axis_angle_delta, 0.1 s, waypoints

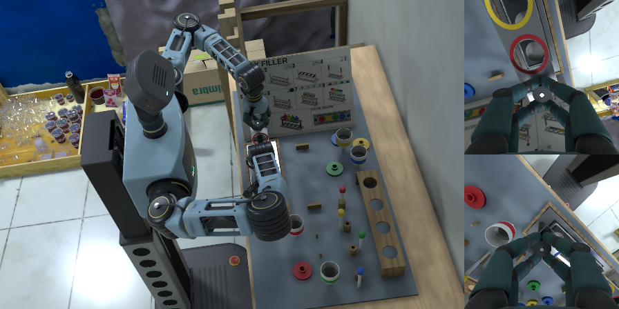R 327 -42 155, 0 0 -100, -68 74 0, 1, tips 19 -8 131, 19 9 130, -19 9 131, -19 -8 130. L 329 268 154, 0 0 -100, -94 33 0, 0, tips 20 6 130, 19 -10 131, -19 -5 130, -19 9 131. Base. Camera 335 -988 1601, -6 62 -79, 99 -8 -14

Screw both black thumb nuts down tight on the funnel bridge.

right position: 0.0 0.0 0.0; rotation: 0.00 0.00 1.00 3.8; gripper: 0.2; thumb: -0.1 0.1 -0.1; index: 0.0 0.1 0.0; middle: 0.0 0.0 -0.1; ring: 0.0 0.0 0.0
left position: 0.0 0.0 0.0; rotation: 0.02 0.00 1.00 3.9; gripper: 0.0; thumb: -0.2 0.2 0.1; index: 0.0 0.2 -0.1; middle: 0.0 -0.3 0.1; ring: 0.0 -0.1 -0.1
base: 0.0 -0.1 0.0
